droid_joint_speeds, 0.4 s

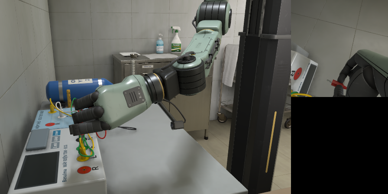R joints -59 29 46 -84 -46 26, 610 489 176, 82 -42 -39, 50 86 11, 0, tips 23 41 129, 25 66 131, 8 55 75, -14 52 67. Torso joints 811. Base. Camera 543 999 385, -15 -95 -29, -99 15 0

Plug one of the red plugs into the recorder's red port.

[0.00, 0.00, 0.03, 0.02, 0.00, -0.04, 1.00, 0.000, 0.000, 0.000, 0.000, 0.000, 0.000, 0.000, 0.000, 0.000, 0.000, 0.000, 0.000, -0.028, 0.000, 0.000, 0.000]
